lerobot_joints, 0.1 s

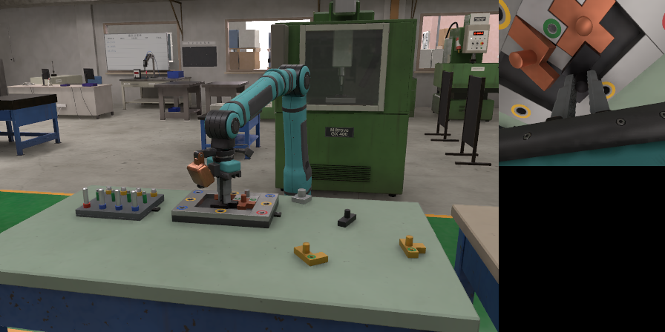R joints 6 3 102 0 75 22, 675 -64 911, 0 0 -100, 47 88 0, 16. Camera 1772 459 1331, -90 -36 -26, -37 93 -1
{"j1.pos": 5.9, "j2.pos": 2.6, "j3.pos": 102.0, "j4.pos": 0.1, "j5.pos": 75.2, "j6.pos": 22.2, "grip.pos": 15}

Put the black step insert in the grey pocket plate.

{"j1.pos": 5.9, "j2.pos": 2.7, "j3.pos": 102.4, "j4.pos": 0.1, "j5.pos": 74.6, "j6.pos": 22.3, "grip.pos": 10}
